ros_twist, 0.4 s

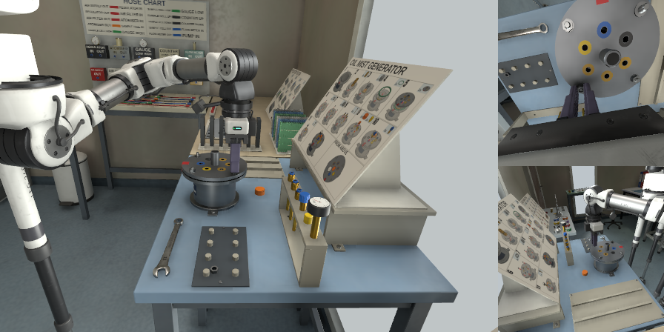R 627 14 971, 0 0 -100, 18 98 0, 12. Camera 485 -579 1237, 26 88 -40, 96 -27 5

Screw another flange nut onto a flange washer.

twist: {linear: {x: -0.002, y: 0.000, z: 0.002}, angular: {x: 0.00, y: -0.02, z: -2.13}}
gripper: {position: 0.006}
